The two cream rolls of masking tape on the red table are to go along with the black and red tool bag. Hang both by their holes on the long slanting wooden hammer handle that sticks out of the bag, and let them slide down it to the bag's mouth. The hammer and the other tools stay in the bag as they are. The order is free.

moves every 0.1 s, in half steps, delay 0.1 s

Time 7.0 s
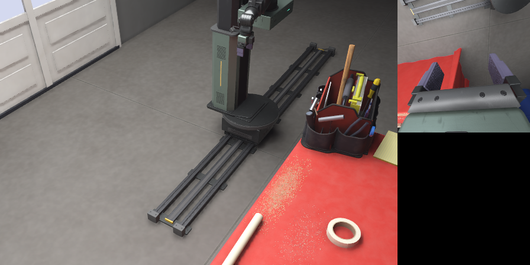C539 R564790804500600500556500583094e573742827

hold
B500499500
B500495499
B500489498
B500484497
B500479497
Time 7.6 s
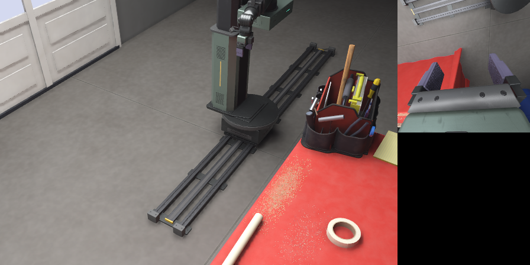C539 R562790801500600500556500583094e570742824

B501474496
B501469495
B500465494
B501460493
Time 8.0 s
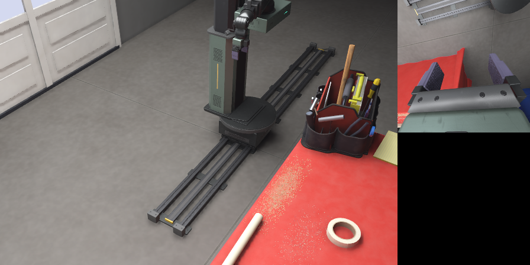C539 R554790791500600500558500582094e562742813

B502456492
B502452491
B502448491
B503444491
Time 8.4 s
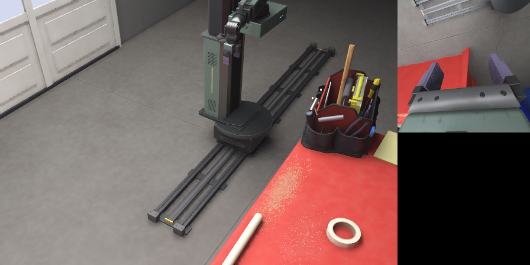C539 R540790776500600500560500580094e548742796

B504441490
B504439489
B504436489
B505433489
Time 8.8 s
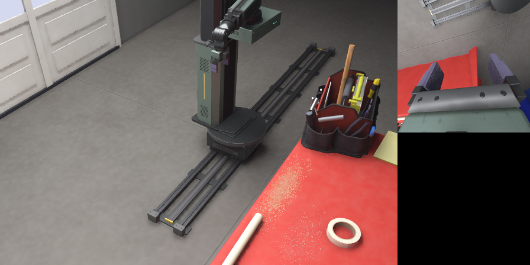C539 R522790755500600500562500578094e530742775

B507431488
B508430488
B507429488
B508428487
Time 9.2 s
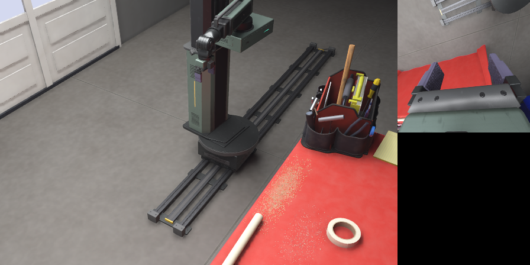C539 R501790730500600500565500576094e509742750

B510428487
B510427487
B511427488
B512428488
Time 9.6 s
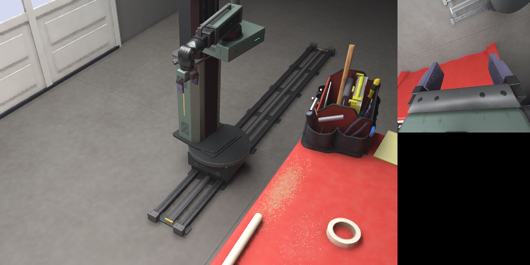C539 R478790705500600500568500573094e488742724

B511430488
B512431488
B513433488
B513435488
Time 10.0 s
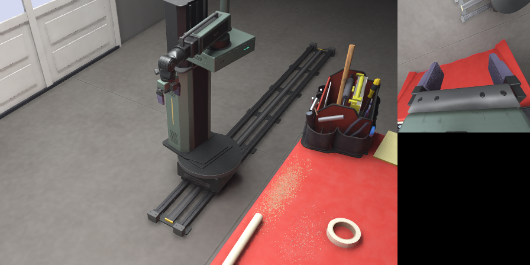C539 R459790684500600500570500571094e472742705

B513437489
B513440490
B513444490
B512447490
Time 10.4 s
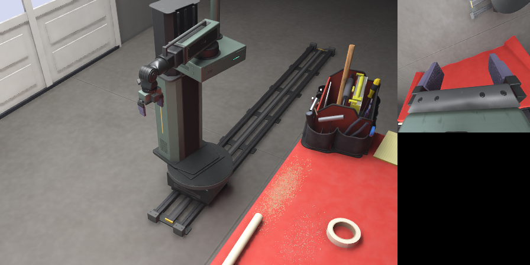C539 R437790659500600500573500568094e449742678

B512451491
B512454492
B510458493
B510463494
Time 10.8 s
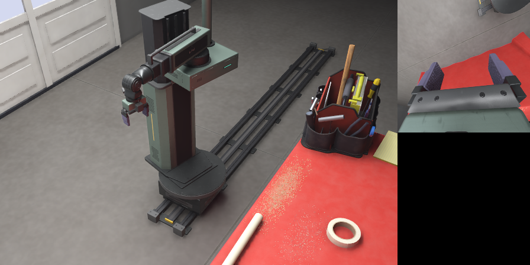C539 R422790642500600500575500566094e435742661

B509468494
B507472495
B507476496
B506481497
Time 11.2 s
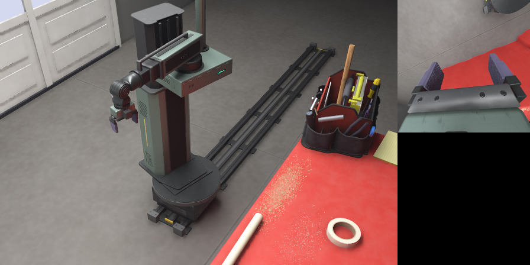C539 R413790633500600500576500565094e428742653

B504486497
B502491498
hold
hold
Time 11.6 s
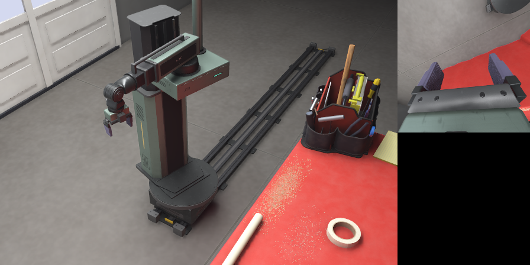C539 R409790627500600500576500565094e424742647

hold
hold
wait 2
E505503
E526517
